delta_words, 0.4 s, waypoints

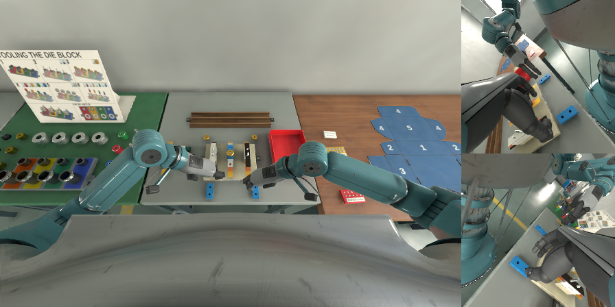R 99 540 156, 0 100 1, -100 0 0, 33, tips 15 23 124, 24 71 125, 6 71 125. L -80 499 170, 0 100 2, -100 1 -5, 36, tips 15 -11 116, 15 -81 113, 6 -43 75. Base. Head 0 62. Camera 610, 0 88 47, 100 0 0

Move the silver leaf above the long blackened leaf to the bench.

R up 3 tipnear 1 open 1t500500500i500500500m500500500 L right 2 away 19 tipaway 1 close 19t501486490i501511494m500500500 B500500500
